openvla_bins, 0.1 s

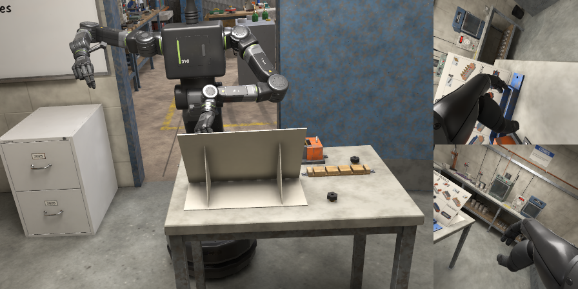R -511 -247 1694, 31 95 0, 10 -3 -99, 27, tips 14 26 125, 23 68 126, 6 67 125, -10 40 66, -21 39 59. L -32 8 1681, 35 93 11, 55 -30 78, 74, tips 15 -3 124, 24 -92 126, 6 -92 125, -10 -41 65, -21 -39 59. Base. Camera 765, -7 -91 -40

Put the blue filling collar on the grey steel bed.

128 128 128 128 128 128 72 128 128 128 128 128 128 128 128 128 128 128 128 128 128 128 136 133 120 126 117 118 196 128 128 128 128 128 128 128 128 128 128 128 128 128 128 128 128 128 128
